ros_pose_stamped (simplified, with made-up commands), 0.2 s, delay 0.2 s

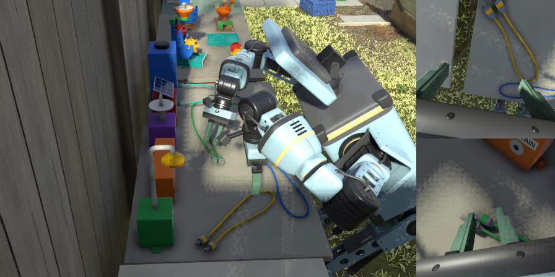R 520 -105 885, 30 43 -85, 81 -58 -1, 32. L 430 336 1055, 0 0 -100, 0 -100 0, 110. Base. Camera 584 1312 1802, -3 -84 -54, -100 4 0
right_pose: {position: {x: 0.5199, y: -0.1054, z: 0.8849}, orientation: {x: -0.855, y: -0.439, z: -0.243, w: 0.129}}
right_gripper: {position: 0.0317}
left_pose: {position: {x: 0.4303, y: 0.3356, z: 1.0546}, orientation: {x: 1.000, y: 0.000, z: 0.000, w: 0.000}}
left_gripper: {position: 0.1100}
base: {forward: 0.0000, left: 0.0000, turn_left: 0.000}

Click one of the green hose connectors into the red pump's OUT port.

right_pose: {position: {x: 0.5164, y: -0.1074, z: 0.8769}, orientation: {x: -0.707, y: -0.639, z: -0.224, w: 0.207}}
left_pose: {position: {x: 0.4302, y: 0.3354, z: 1.0546}, orientation: {x: 1.000, y: 0.000, z: 0.000, w: 0.000}}
